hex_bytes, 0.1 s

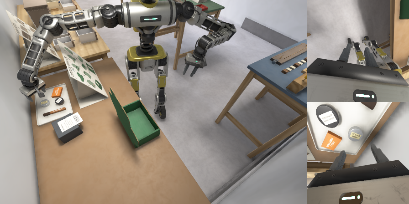R -686 705 592, -37 91 18, -44 -1 -90, 76. L 237 615 717, -23 97 -6, -97 -23 8, 41. Base. Camera 806, 2 79 62, 100 -3 0

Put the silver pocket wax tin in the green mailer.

8387F98707907FC6E74E1800800800800800800A12800800800
